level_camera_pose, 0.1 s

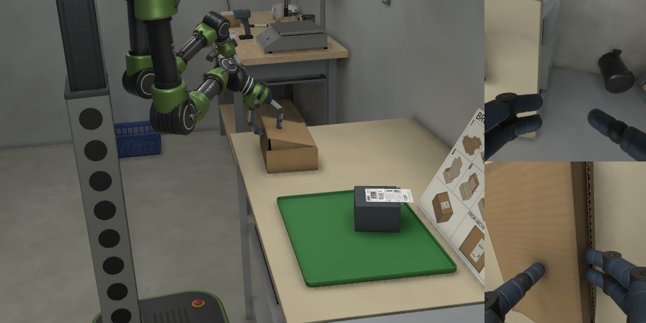R 52 661 1903, 30 95 2, -95 31 -5, 43, tips 0 -31 146, 12 29 147, -12 29 146. L -38 566 2249, 40 91 9, -22 0 97, 43, tips 0 30 129, 12 -30 130, -12 -30 130. Base. Camera 1589, -2 38 93, 100 5 0
R513665726530595502405531495043t500500500i500500500m500500500 L490641812540591509478500597043t500500500i500500500m500500500 B500500500

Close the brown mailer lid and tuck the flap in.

R511666726508600501400508495039t500502499i500499500m500497500
